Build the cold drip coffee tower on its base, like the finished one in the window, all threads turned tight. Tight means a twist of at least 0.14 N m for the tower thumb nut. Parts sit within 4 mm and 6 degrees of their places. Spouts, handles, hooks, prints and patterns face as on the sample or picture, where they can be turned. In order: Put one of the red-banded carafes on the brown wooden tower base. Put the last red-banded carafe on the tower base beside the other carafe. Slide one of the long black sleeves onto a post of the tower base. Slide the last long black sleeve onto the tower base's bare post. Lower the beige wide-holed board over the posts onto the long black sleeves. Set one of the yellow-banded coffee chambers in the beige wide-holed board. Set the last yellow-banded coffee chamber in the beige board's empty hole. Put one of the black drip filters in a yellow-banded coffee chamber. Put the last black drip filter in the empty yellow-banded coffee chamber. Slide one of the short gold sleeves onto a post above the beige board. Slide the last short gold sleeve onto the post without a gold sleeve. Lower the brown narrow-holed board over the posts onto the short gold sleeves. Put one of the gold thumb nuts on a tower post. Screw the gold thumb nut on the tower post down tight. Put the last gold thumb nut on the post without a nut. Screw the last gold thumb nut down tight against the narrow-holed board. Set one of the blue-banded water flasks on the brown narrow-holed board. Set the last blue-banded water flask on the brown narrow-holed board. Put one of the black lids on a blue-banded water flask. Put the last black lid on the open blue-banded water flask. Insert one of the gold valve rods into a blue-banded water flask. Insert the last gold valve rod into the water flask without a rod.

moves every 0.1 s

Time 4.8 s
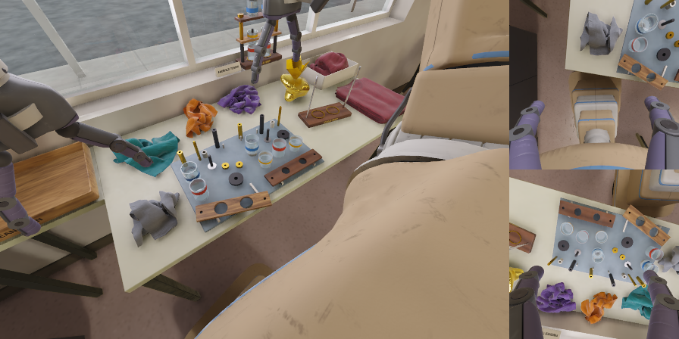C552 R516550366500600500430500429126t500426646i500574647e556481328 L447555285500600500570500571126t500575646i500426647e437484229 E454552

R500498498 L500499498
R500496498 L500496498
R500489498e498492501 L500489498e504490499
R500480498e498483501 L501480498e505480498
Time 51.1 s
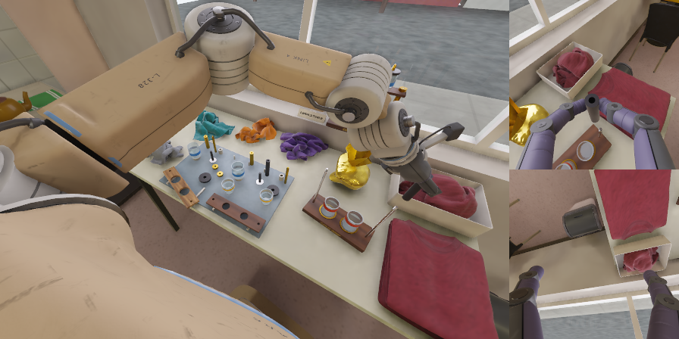C548 R652563254532591526437500578126t500426646i500574647e616493183 L594581315576564507510500400010t500512645i500485646e490522328 E536548

L493502495501500500500
L491504494
L490506493
L492507494501500501500
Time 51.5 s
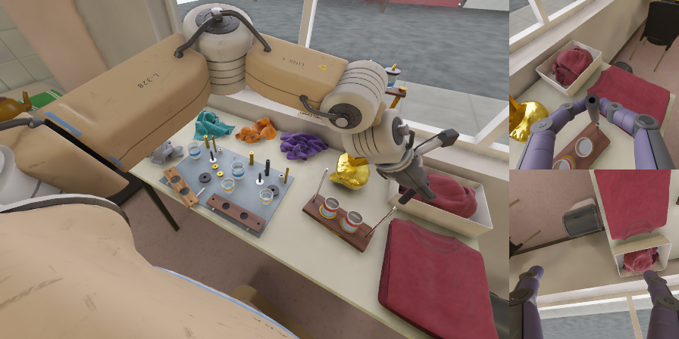C548 R652563254532591526437500578126t500426646i500574647e616493183 L591583313576564508510501400010t500512645i500485646e489523328 E536548

L494506495
L496504497
L497503499
L498502500
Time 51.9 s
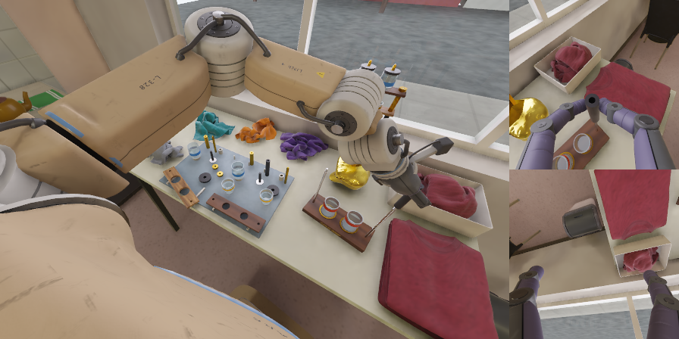C548 R652563254532591526437500578126t500426646i500574647e616493183 L590586312575565509510502401010t500512645i500485646e489523329 E536548

L499502500
L499502500
L498503499
hold
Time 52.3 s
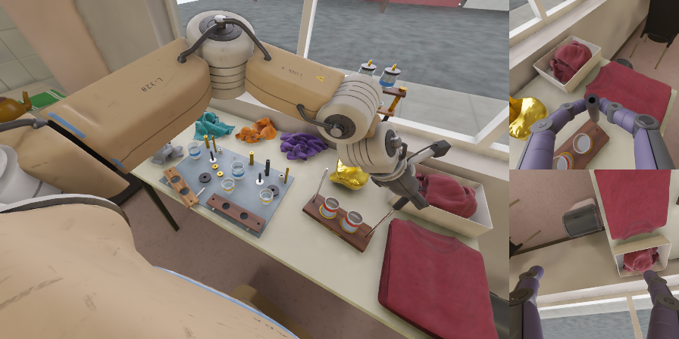C548 R652563254532591526437500578126t500426646i500574647e616493183 L590588312575565509510502401010t500512645i500485646e489524329 E536548

hold
L499498500
hold
L499499500
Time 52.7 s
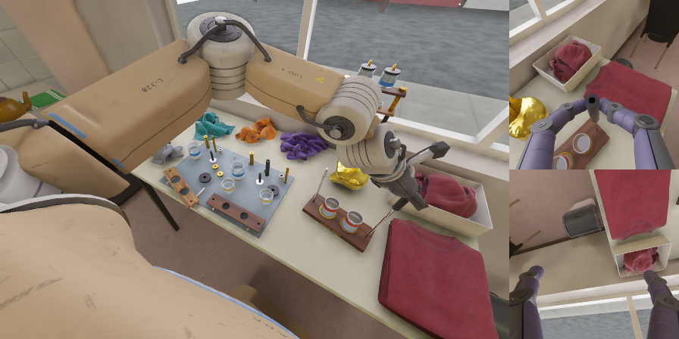C548 R652563254532591526437500578126t500426646i500574647e616493183 L590588312575565509510502401010t500512645i500485646e489525329 E536548

L498504500
L498511500
L498518500
L499524499
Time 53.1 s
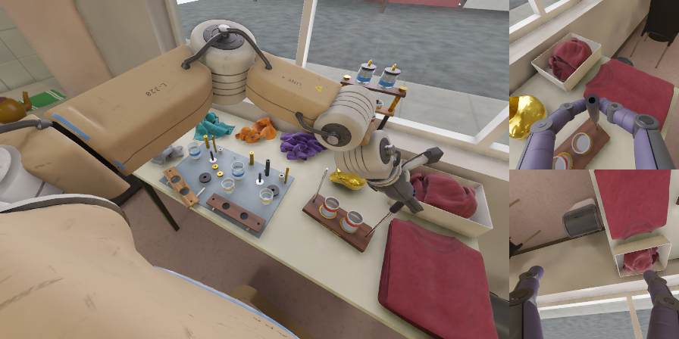C548 R652563254532591526437500578126t500426646i500574647e616493183 L590593312575565509510502401010t500512645i500485646e490528329 E536548

L498532499
L498538500
L498541500
L499542500
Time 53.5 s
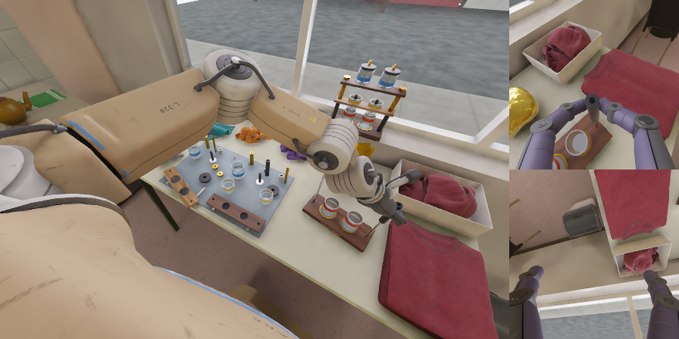C548 R652563254532591526437500578126t500426646i500574647e616493183 L590608312575565509510502401010t500512645i500485646e491538329 E536548

L499543499
L498540500
L498534500500500499500
L498529500
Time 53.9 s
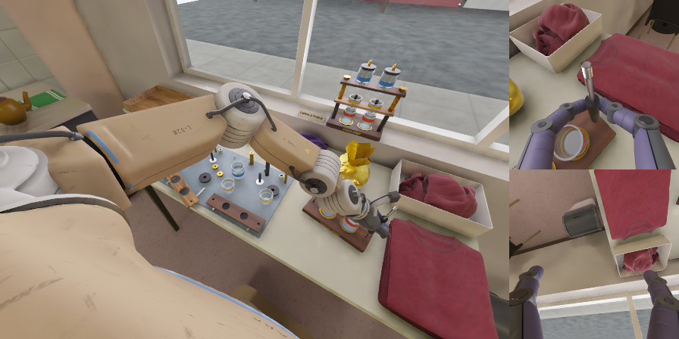C548 R652563254532591526437500578126t500426646i500574647e616493183 L590625312575565509510502401010t500512645i500485646e492550326 E536548

L498522499
L498514500
L499507500
L499503500
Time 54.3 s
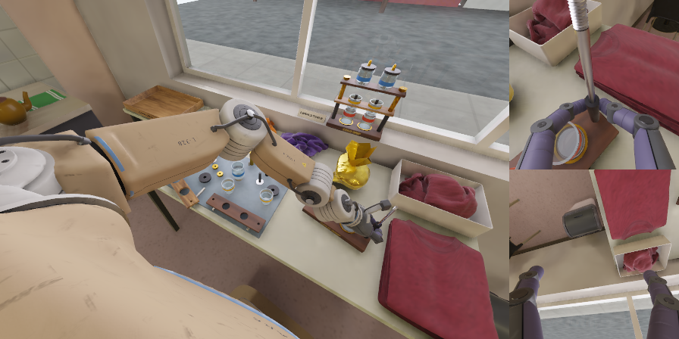C548 R652563254532591526437500578126t500426646i500574647e616493183 L590633312576565508510501400010t500512645i500485646e493555324 E536548

hold
hold
Lt500489495i500519491
Lt500496499i500507498
Lt500501500i500499500
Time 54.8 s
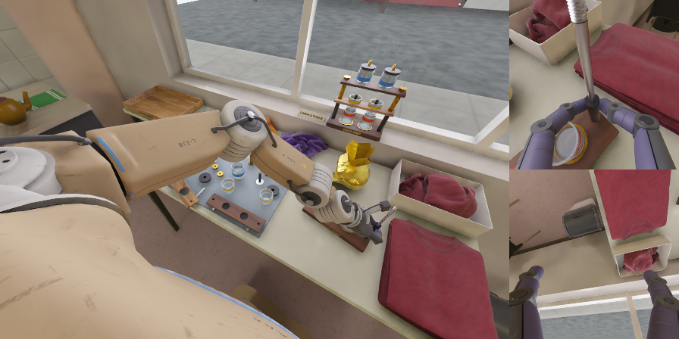C548 R652563254532591526437500578126t500426646i500574647e616493183 L590633312576565508510501400012t500513646i500485646e493555324 E536548

Lt500503500i500497500
Lt500505500i500495500
Lt500509500i500493500
Lt500507500i500496500
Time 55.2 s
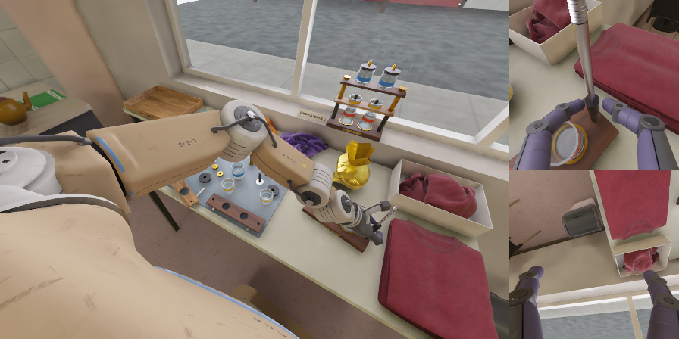C548 R652563254532591526437500578126t500426646i500574647e616493183 L590633312576565508510501401025t500520646i500479646e493555324 E536548

hold
L498497499
L498492499
L499484500
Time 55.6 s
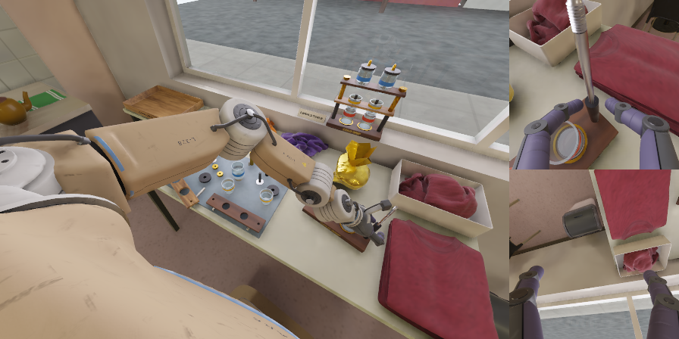C548 R652563254532591526437500578126t500426646i500574647e616493183 L590631312576565508510502400028t500522646i500478646e493555324 E536548

L499472500
L499461500
L499450500
L498444500t500503500i500497500
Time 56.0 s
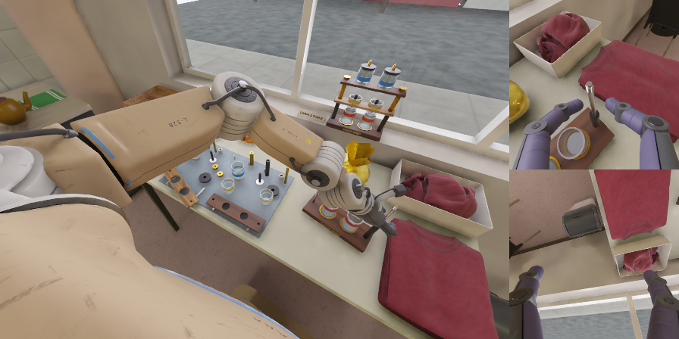C548 R652563254532591526437500578126t500426646i500574647e616493183 L590614312576565509510502401028t500522646i500478646e492544328 E536548

L491444504500498500500
L483451508500496500500
L470464517500492500500
L459478524499489500500
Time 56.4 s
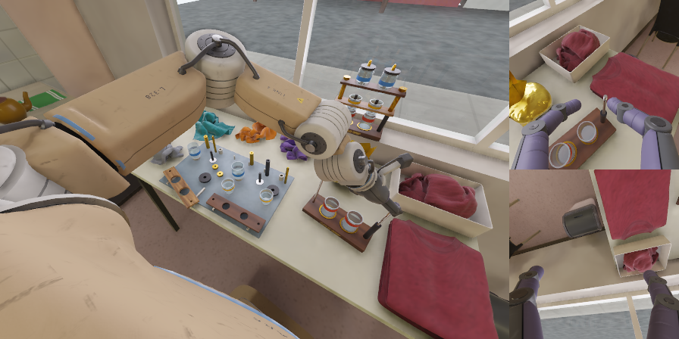C548 R652563254532591526437500578126t500426646i500574647e616493183 L581597317575564515518502402034t500525646i500475646e485531333 E536548

L453490528499487500500
L451497531500486500500e469490514
L451502533500485501500e469494512
L453504535500485501500e470500512
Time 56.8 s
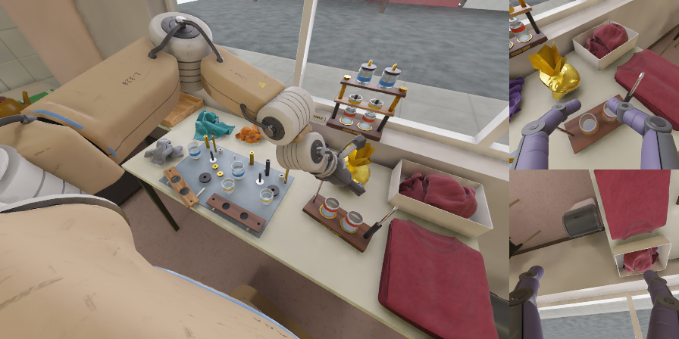C548 R653563254532591526437500578126t500426646i500574647e616493183 L562596330571564529537501407034t500525646i500475646e472526339 E536548

L454509536500485500500e468505511
L455515536500486500500
L458520536500487500500
L461524536500487500500
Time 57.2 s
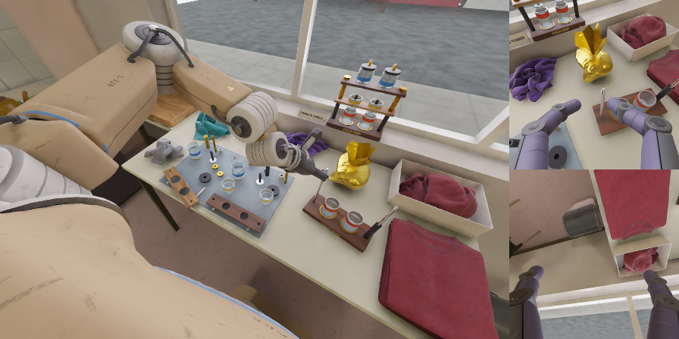C548 R653563254532591526437500578126t500426646i500574647e616493183 L545603346564564542554501416034t500525646i500475646e458530343 E536548

L462527536500487500500
L464527536500487500500
L465526537500488500500
L465525538500488500500e476514500
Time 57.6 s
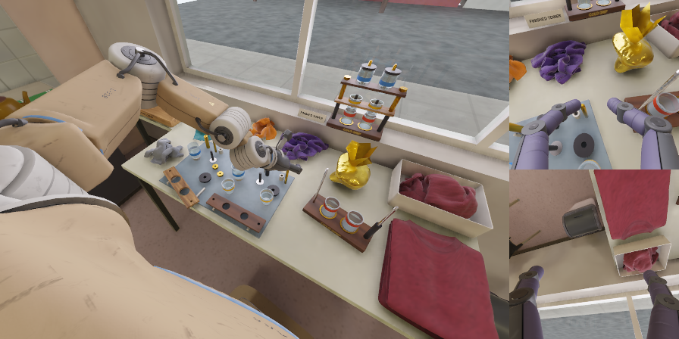C548 R653563254532591526437500578126t500426646i500574647e617493183 L530614362556565552568500427034t500525646i500475646e445538345 E536548

L467524538500488499500e480513499
L470523536500489499500e487512498
L475518529500491500500
L480514523501493500500
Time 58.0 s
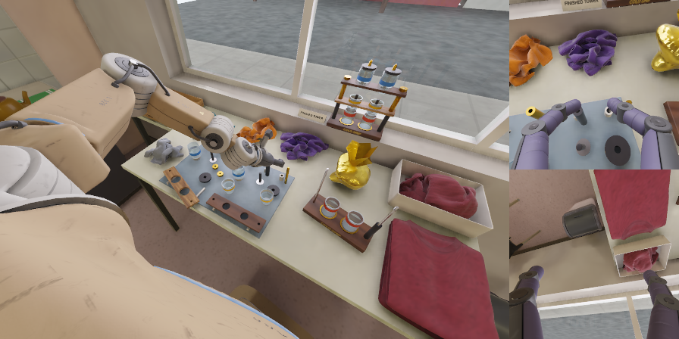C548 R653563254532591526437500578126t500426646i500574647e617493183 L519623376548565560578500438034t500525646i500475646e438542344 E536548

L485510517501495500500
L490506511500497500500
L495502505
hold
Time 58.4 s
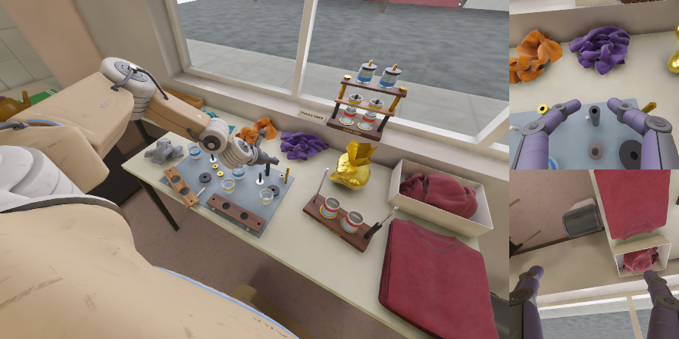C548 R653563254532591526437500578126t500426646i500574647e617493183 L515626380545565561580500441034t500525646i500475646e437544344 E536548

hold
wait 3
L501498500
hold
hold
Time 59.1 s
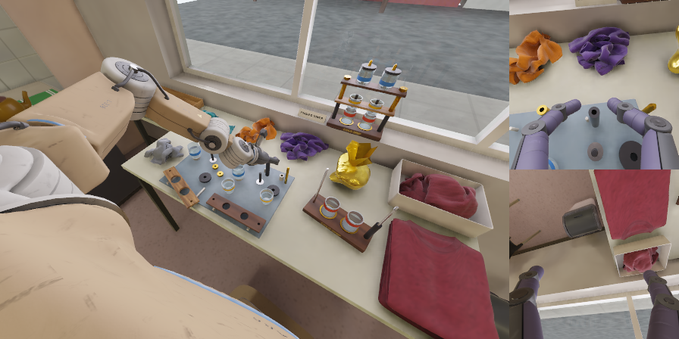C548 R653563254532591526437500578126t500426646i500574647e617493183 L516626380545565562581500441034t500525646i500475646e437544344 E536548

hold
L499503498
L498508498
L497515498
L497519498
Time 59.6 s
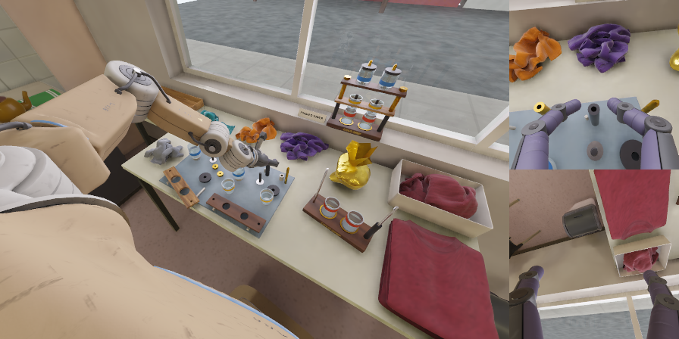C548 R653563254532591526437500578126t500426646i500574647e617493183 L515630380545565561581500441034t500525646i500475646e438546344 E536548

L498519498
L499516499t500496500i500504500
L499513499
L499508499i500504500
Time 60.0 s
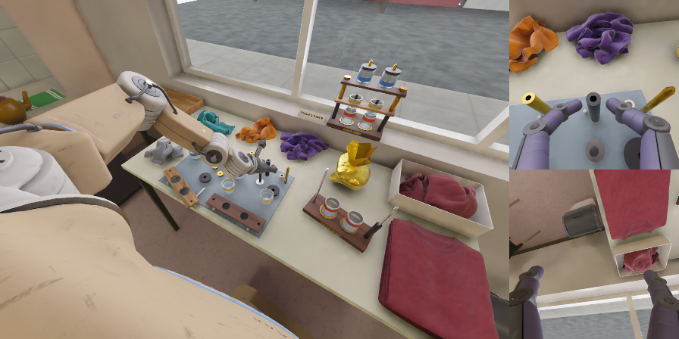C548 R653563254532591526437500578126t500426646i500574647e617493183 L515637380545565562581500441029t500523646i500478646e440551343 E536548

Lt500496500i500504500
L500500499t500496500i500504500
Li500504500
Lt500496500i500504500
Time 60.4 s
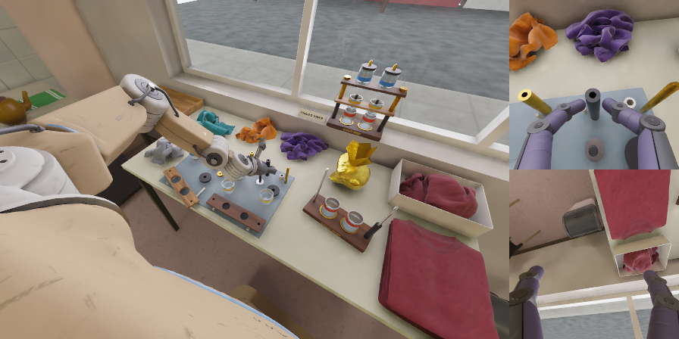C548 R653563254532591526437500578126t500426646i500574647e617493183 L515638380545565562581500441020t500518646i500482646e441552343 E536548

Lt500496500i500504500
Li500504500
Lt500496500i500504500
Lt500498499i500504498
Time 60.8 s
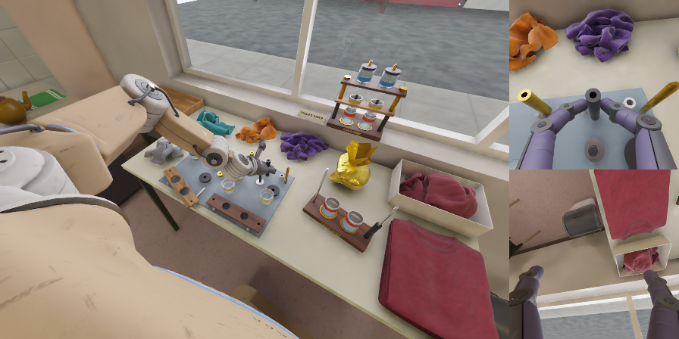C548 R653563254532591526437500578126t500426646i500574647e617493183 L515638380545565562581500441014t500515646i500485647e441552343 E536548

Lt500491496i500513494
L499499500t500486493i500522489
Lt500484493i500523489
hold
